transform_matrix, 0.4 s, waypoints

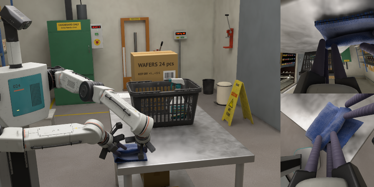R 639 133 48, -6 76 -64, 84 38 37, 30. L 716 209 45, -40 54 -74, -75 -66 -8, 21. Camera 1529 -862 668, -59 77 -25, 80 60 -3
right matrix: -0.532 0.845 -0.062 0.639 0.518 0.382 0.765 0.133 0.670 0.375 -0.641 0.048; gripper: 0.030
left matrix: 0.532 -0.746 -0.401 0.716 -0.518 -0.661 0.543 0.209 -0.670 -0.081 -0.738 0.045; gripper: 0.021

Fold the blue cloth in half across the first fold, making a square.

right matrix: -0.579 0.815 -0.012 0.656 0.563 0.411 0.717 0.117 0.590 0.409 -0.697 0.065; gripper: 0.040
left matrix: 0.578 -0.740 -0.345 0.733 -0.566 -0.668 0.484 0.194 -0.589 -0.084 -0.804 0.062; gripper: 0.040
